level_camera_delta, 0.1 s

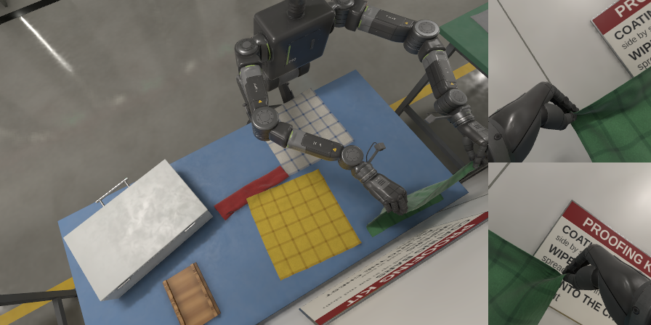R 434 878 189, 49 64 -59, 36 -77 -53, 0, tips 15 44 124, 21 51 126, 5 44 124, -10 43 56, -22 42 51. L 709 879 338, 23 64 -73, -25 77 59, 0, tips 16 -41 124, 26 -47 125, 6 -44 124, -10 -43 56, -22 -42 51. Base. Camera 2019, -6 92 38, 100 6 0

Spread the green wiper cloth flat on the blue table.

R491517516504500502500t503528486i498483493m499490493r500500500l500500500 L491516516504500502500t503471486i493513494m499511493r500500500l501500500 B500500500
